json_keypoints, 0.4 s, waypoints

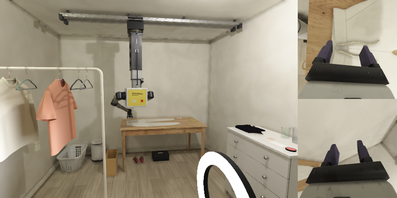R 494 -230 1548, 79 -57 21, -32 -9 94, 51. L 571 -12 866, 63 -15 -77, -23 -97 -1, 75. Base. Camera -2173 494 1498, 95 -30 -10, -30 -95 0
{"right": {"points": [398.5, -161.4, 1522.4, 504.9, -227.0, 1514.3, 482.2, -233.2, 1581.7]}, "left": {"points": [495.6, 5.9, 958.3, 559.7, -57.8, 866.1, 581.9, 34.6, 866.7]}, "base": [0.0, 0.0, 0.000]}

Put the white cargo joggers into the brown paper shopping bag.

{"left": {"points": [499.9, -19.3, 879.6, 565.6, -81.2, 787.4, 585.3, 11.7, 788.0]}}
